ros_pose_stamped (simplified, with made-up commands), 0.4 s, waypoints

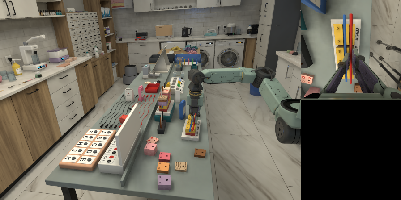R 677 -14 77, 0 0 -100, -90 -43 0, 6. Base. Camera 172 870 631, 63 -67 -39, -75 -66 -6
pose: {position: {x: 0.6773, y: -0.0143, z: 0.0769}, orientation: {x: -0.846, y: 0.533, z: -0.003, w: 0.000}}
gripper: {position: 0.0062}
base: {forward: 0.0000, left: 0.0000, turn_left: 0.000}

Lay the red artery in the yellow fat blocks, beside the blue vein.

pose: {position: {x: 0.6773, y: -0.0142, z: 0.0770}, orientation: {x: -0.846, y: 0.533, z: -0.003, w: 0.000}}
gripper: {position: 0.0214}
base: {forward: 0.0001, left: -0.0002, turn_left: 0.000}
